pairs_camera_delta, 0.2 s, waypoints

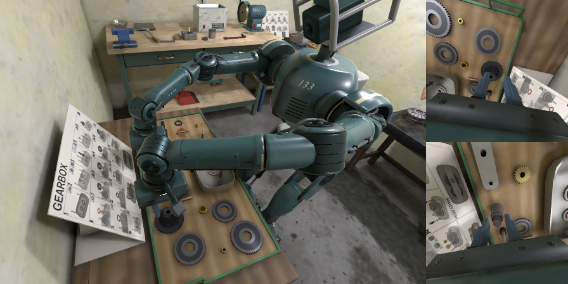R -218 56 754, -7 73 68, 93 -20 31, 33. L -124 176 547, -6 73 68, -93 20 -31, 31. Base. Camera 676, 7 -73 -68

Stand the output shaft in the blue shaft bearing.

R: position x=+0 y=+0 z=+0 rotation rx=-0.1 ry=+0.0 rz=+0.0 grip=-33 | L: position x=+0 y=+0 z=+1 rotation rx=-0.1 ry=-0.2 rz=-0.1 | base forward=+0 left=+0 turn_left=+0.0
